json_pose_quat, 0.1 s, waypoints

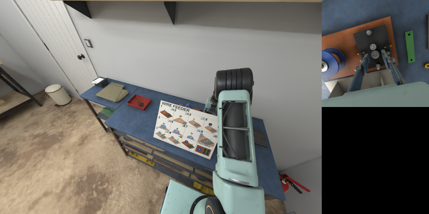R 652 25 872, 11 0 -99, -2 -100 0, 44. Base. Camera -5 165 1542, 65 26 -71, 37 -93 0
{"arm": {"position": [0.652, 0.025, 0.872], "rotation": [0.001, -0.999, 0.011, -0.053], "gripper": 0.044}, "base": [0.000, 0.000, 0.000]}

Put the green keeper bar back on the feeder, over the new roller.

{"arm": {"position": [0.644, -0.018, 0.915], "rotation": [0.001, -0.998, 0.015, -0.053]}, "base": [0.000, 0.000, 0.001]}
